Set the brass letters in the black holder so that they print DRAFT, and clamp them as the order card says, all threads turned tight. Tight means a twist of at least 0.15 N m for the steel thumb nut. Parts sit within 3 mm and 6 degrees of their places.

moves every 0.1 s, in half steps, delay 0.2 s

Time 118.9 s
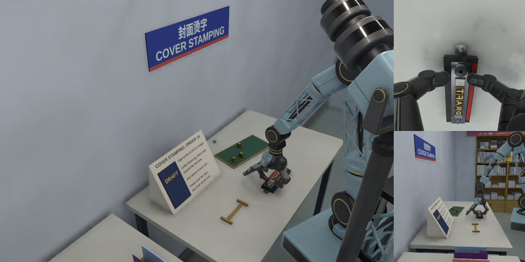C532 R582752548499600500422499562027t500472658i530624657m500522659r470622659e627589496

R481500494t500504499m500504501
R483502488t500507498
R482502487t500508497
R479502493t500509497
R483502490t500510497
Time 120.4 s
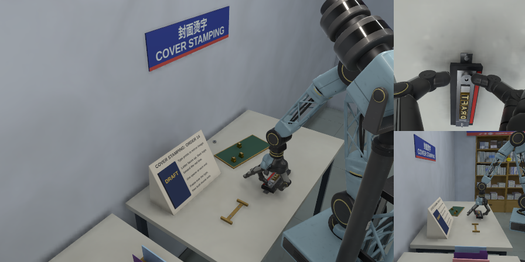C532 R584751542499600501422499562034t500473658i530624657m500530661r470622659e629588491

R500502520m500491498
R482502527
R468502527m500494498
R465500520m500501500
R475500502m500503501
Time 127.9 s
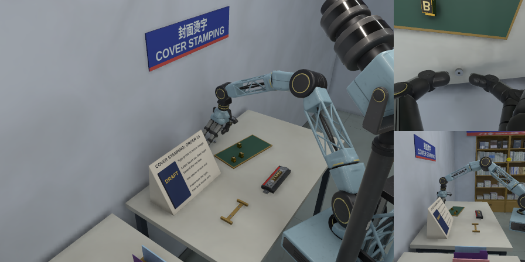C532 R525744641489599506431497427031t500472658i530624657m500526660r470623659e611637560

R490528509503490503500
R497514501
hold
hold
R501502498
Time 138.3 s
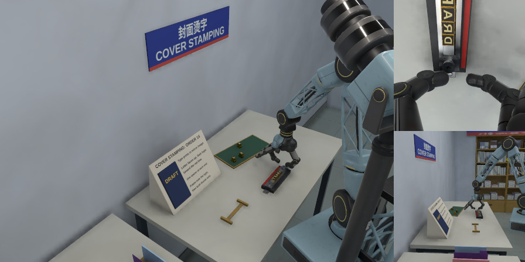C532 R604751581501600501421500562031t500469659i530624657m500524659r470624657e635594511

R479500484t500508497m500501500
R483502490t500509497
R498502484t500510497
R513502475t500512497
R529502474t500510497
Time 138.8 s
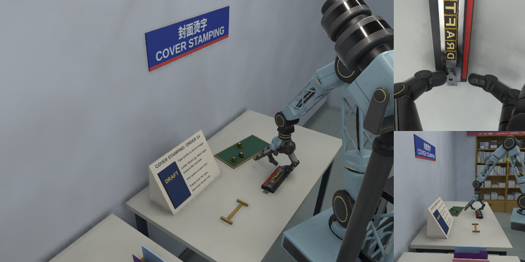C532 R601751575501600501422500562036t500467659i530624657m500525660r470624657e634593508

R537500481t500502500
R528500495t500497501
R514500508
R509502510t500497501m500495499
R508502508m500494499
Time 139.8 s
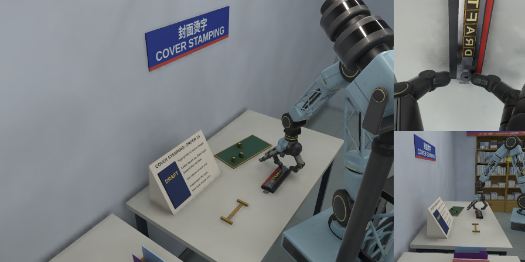C532 R608751573500600502422499562034t500473658i530624657m500530661r470624657e636591505

R515504507m500490497
R504504530m500489497
R489504550m500489497
R466500537m500496499
R456500507500502500500m500504501
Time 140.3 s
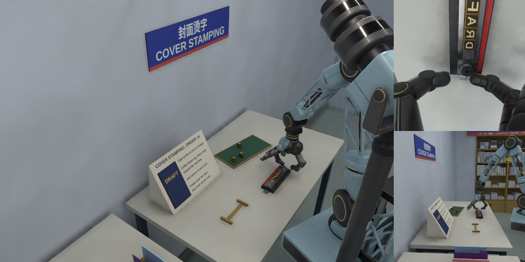C532 R609751578500600501422499563026t500473658i530624657m500522659r470624657e636593510

R466498487
R482500481m500505502
R484502473m500503501
R479502469t500503499
R473502477t500507498
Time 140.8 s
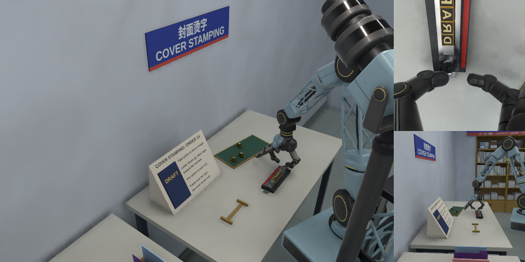C532 R604751581501600501422500562033t500469659i530624657m500525660r470624657e635593510

R479502488t500508498
R498504486t500509498
R511504476t500511498
R513502480t500510497
Rt500503499
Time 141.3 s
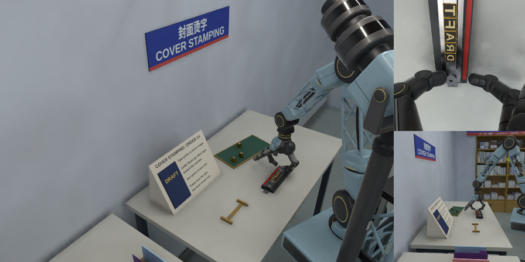C532 R601751574501600501422500563032t500470658i530624657m500526660r470624657e634592507

Rt500498500
R502500501t500496501
R503500499
R517500492499498502500
R530500487497496503500
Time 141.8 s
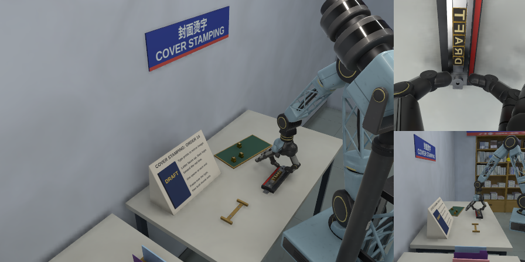C532 R603751572500600501422499563029t500474658i530624657m500526660r470624657e634592506

R528500497
R516502509
R513502515m500495498
R516502514m500494498
R517502510m500493498
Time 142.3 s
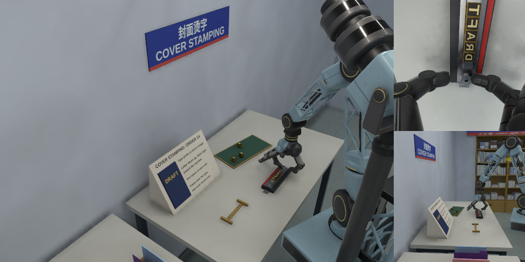C532 R607751572499600500421499561034t500472658i530624657m500530661r470624657e637592506

R516504509m500492498
R504504530m500491498
R488504552m500490498
R466502537m500496499
R454500506m500502501
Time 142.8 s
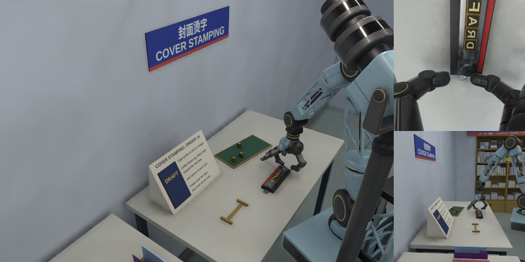C532 R610751578499600500421499562029t500472658i530624657m500524659r470624657e637594511

R467498485503502499500m500504501
R484500482
R485500476
R479502473t500504499
R477502483t500507498
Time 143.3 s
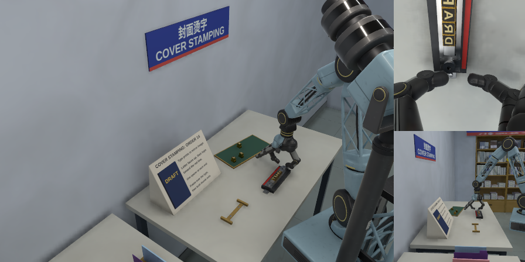C532 R604751580500600500421500562034t500468659i530624657m500525660r470624657e635594511

R482502487t500508498
R497502483t500510497
R515504476t500511497
R529502474t500510497
R535500481t500502500
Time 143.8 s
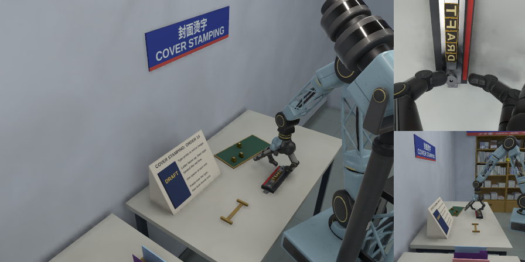C532 R602751574500600500422499562031t500471658i530624657m500525660r470624657e634592507

R527500494t500497501
R516500509
R515502515
R516502514t500498500m500494499
R518502508
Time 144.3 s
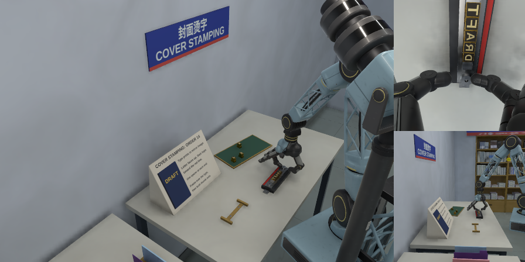C532 R607751572499600501422499562033t500474658i530624657m500530661r470624657e636592506

R517504510498502499500m500492498
R504504530m500491498
R486504551
R466500537m500497499
R456500507m500502500
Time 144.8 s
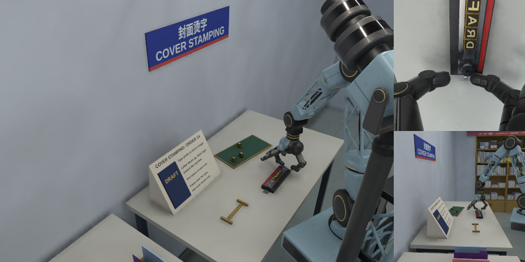C532 R610752578499600500422499563028t500472657i530624657m500524660r470624657e636594511

R468498488m500503501
R484500482t500501500
R485502474
R478502471t500503499
R474502480t500506498
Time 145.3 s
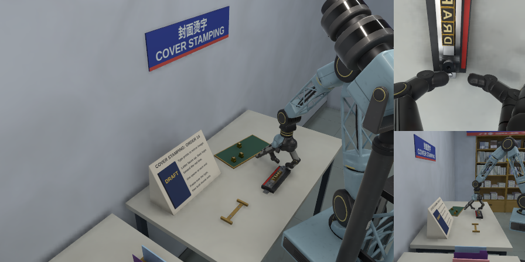C532 R605751580500600500422500562033t500469659i530624657m500525660r470624657e634594511

R482502487t500508498
R498502484t500509498
R515502476t500510498
R529502474t500509498
R538500480t500502499
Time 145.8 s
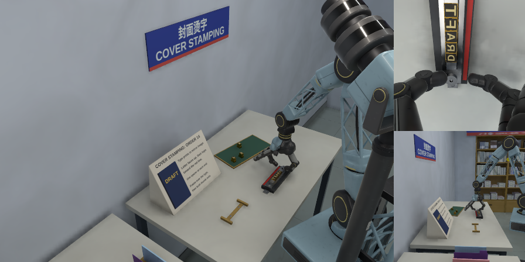C532 R602751574500600500422500563031t500471658i530624657m500525660r470624657e634592507

R528500495500502500500t500498500
R516500509
R513502515t500497501m500495498
R516502514m500494498
R518502508m500493498
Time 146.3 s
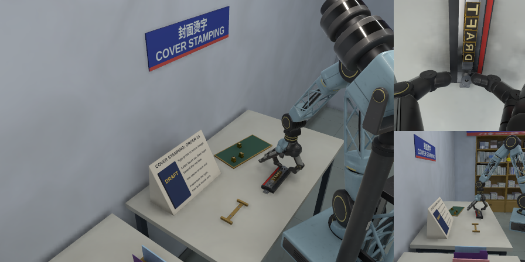C532 R607751572499600500422499563033t500474657i530624657m500530661r470624657e636592506

R516502509m500492498
R504502530m500491498
R486502551m500490497
R465502539m500497499
R456500507m500502501
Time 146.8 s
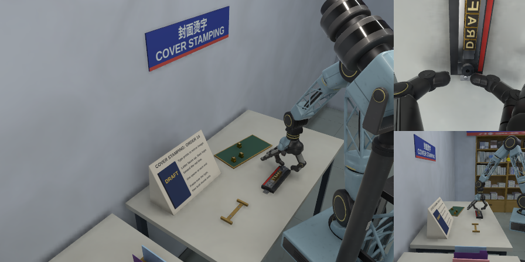C532 R610751578499600500423500564029t500472658i530624657m500524660r470624657e636593510

R467498485
R484500482m500503501
R483502475
R478502471t500503498
R476502481t500506497
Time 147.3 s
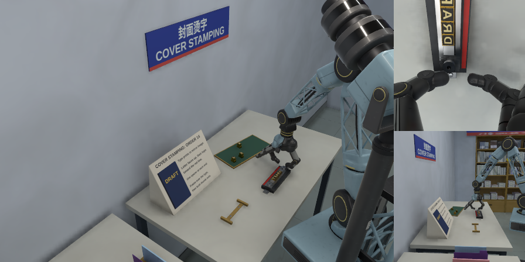C532 R605751580500600500422500563033t500469659i530624657m500525660r470624657e634594511

R482502487t500508497
R498502484t500509497
R511502476t500510497
R513500482t500509497
Rt500502500
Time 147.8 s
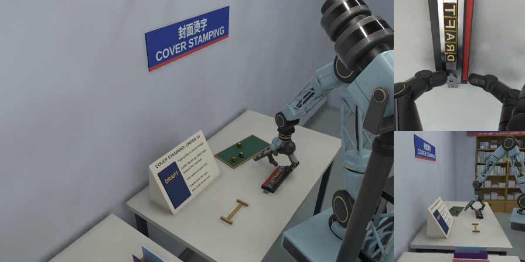C532 R602752574500600500423500563031t500471658i530624657m500525660r470624657e633592508

R503500499500502500500t500498501
hold
Rt500497501
R503500499
R517500492500496500500
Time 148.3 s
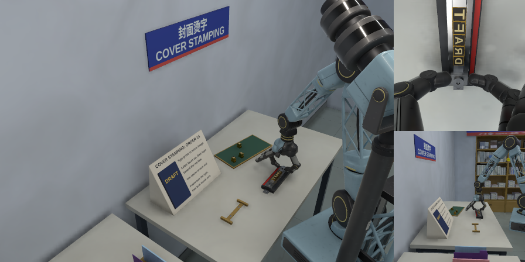C532 R603752572499600500423500564028t500474657i530624657m500525660r470624657e634592507

R530500487500494500500
R526498496
R516500509
R515502515m500494498
R516502514
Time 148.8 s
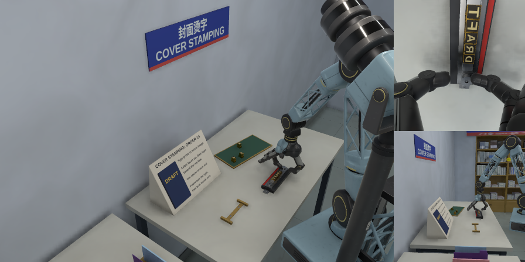C532 R607751571499600500421499562035t500472658i530624657m500530662r470624657e636591505

R516502507m500492498
R516504509m500491498
R504504530m500490497
R486504551m500489497
R463500538m500497499
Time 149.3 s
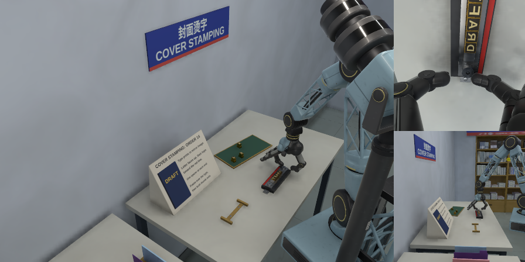C532 R610751575499600500421499562034t500472658i530624657m500529661r470624657e636592508

R456498507m500503501
R467498485
R484500482m500503501
R485502474499502502500t500502499
R478502471t500503499
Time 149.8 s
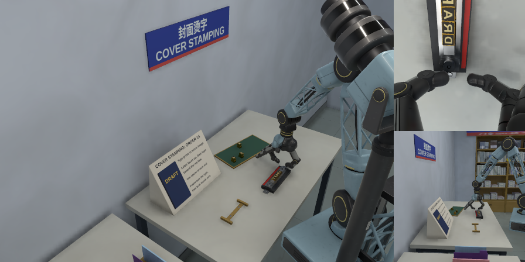C532 R604751581500600500421500562031t500471658i530624657m500524660r470624657e634594511

R476502481t500506498
R482502487t500507498
R498502484t500509497
R515502476t500510497
R529500474t500509497
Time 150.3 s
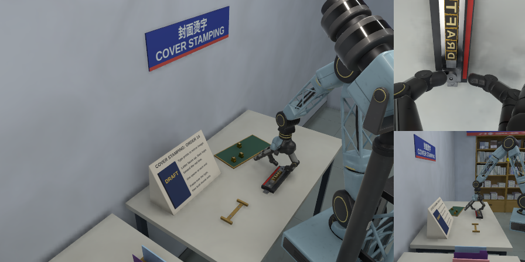C532 R601751575499600500422500562035t500467659i530624657m500525660r470624657e633593508

R536500479t500502500
R527500494t500498501
R516500509t500496501
R515502515
R516502514m500494498
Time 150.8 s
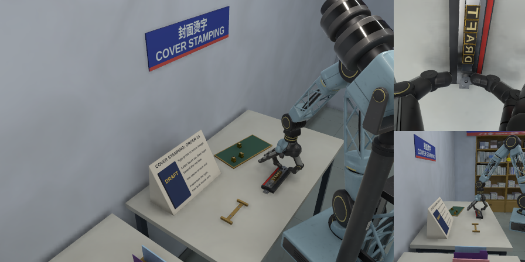C532 R607751571499600500421499562032t500475657i530624657m500530661r470624657e635591505

R518502508m500493498
R517504510m500492498
R505504533m500491498
R492502553m500489497
R488500543500502500500m500496499
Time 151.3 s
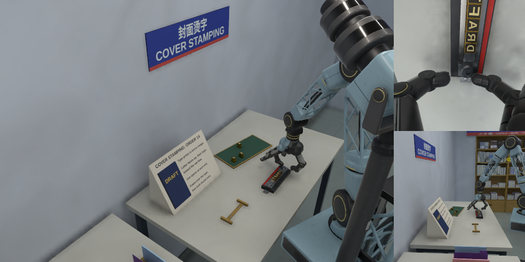C532 R610751575499600500422499562034t500472657i530624657m500529661r470624657e636592508

Rm500502500
R500500500m500504501
hold
hold
hold
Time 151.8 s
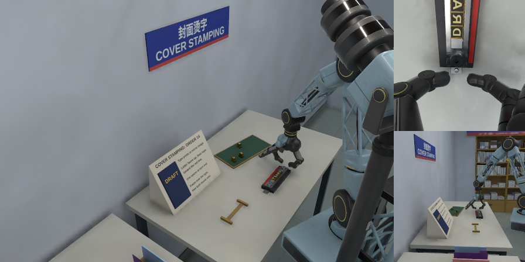C532 R609752582499600500422499563029t500472658i530624657m500525659r470624657e636594512

R494498489
R490496478500494500500
R491496476500468500500
R491498481500442500500
R491500485500428500500e500496491
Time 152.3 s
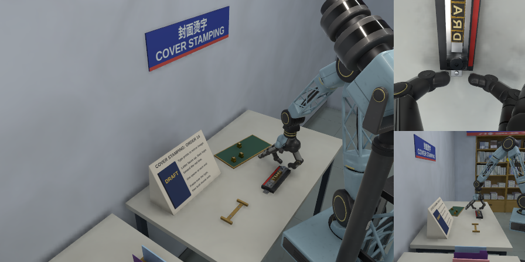C532 R607751579499600500420499560030t500472658i530624657m500525660r470624657e636593510

R490500487502426501500e495496491
R490500489502438501500e498498495
R493500490500452500500
R496500494500472500500
hold
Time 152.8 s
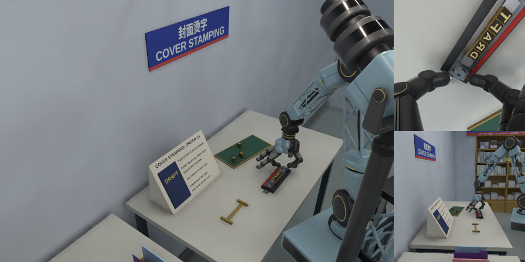C532 R605751575499600500400499504030t500472658i530624657m500525660r470624657e636592508

R500500500500498500500
hold
Rt500502500
Rt500505500m500496500
Rt500506500m500495500
hold
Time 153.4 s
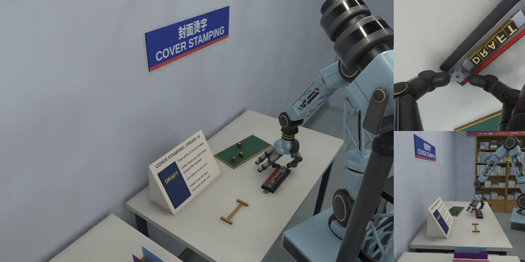C532 R605751575499600500400499495029t500473658i530624657m500525660r470624657e636592508

Rm500495500
Rt500498500m500495500
Rt500497500m500495500
Rm500495500
Rm500495500
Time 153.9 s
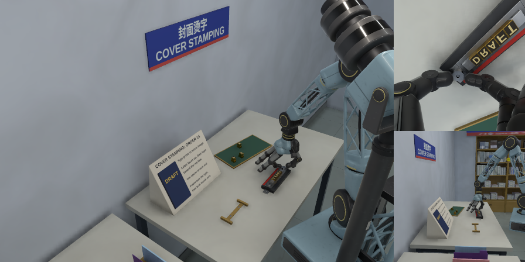C532 R605751575499600500400499495018t500477658i530624657m500518660r470624657e636592508

Rm500495500
Rt500503499m500499499
Rt500507497i500498502m500492495r500496503
R502500501t500513495i500494505m500484490r500493506
Rt500516492i500492506m500476484r500492506
Ri500492506r500492506
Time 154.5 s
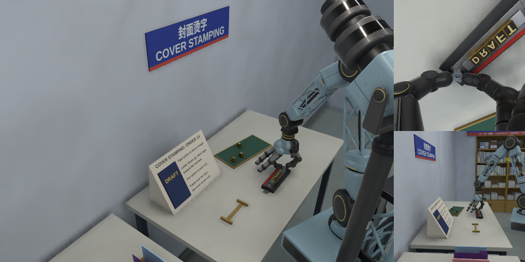C532 R604751575499600500400499495014t500477657i530622659m500514660r470621660e636592508

R500500500500512500500t500517491i500492506m500473482r500492506
R500500500500528500500i500492505r500492505
R500500500500538500500i500492505r500492505
R500500500498540499500i500492505r500492505
R500500500498540499500i500492505r500492505
